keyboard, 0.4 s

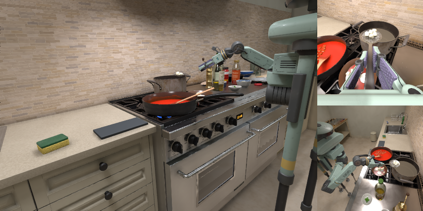R 288 97 1217, -81 47 36, 40 -1 91, 13. Base. Camera 1224, -2 27 96, 100 6 0

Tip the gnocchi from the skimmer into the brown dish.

> d50 f14 s40 k4 q13 x13
